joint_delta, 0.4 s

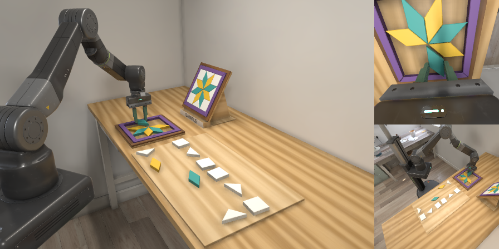R joints -10 64 59 0 57 -43, 704 46 49, 0 0 -100, -80 60 0, 37. Torso joints 502. Base. Camera -387 -709 584, 83 39 -40, 41 -91 -4

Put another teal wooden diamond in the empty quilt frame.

R501503499500498497490 B500500500
